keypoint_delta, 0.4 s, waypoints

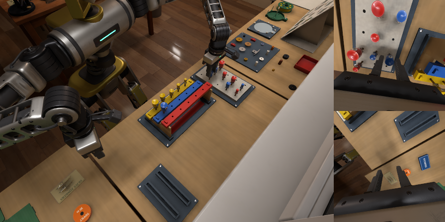R -209 504 215, 0 100 0, 47 0 -88, 40. L 197 654 660, 0 100 0, -70 0 -71, 32. Base. Camera 1527, -2 83 56, 100 2 0

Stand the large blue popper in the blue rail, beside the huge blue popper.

L500500500512500513486500487 B500500500
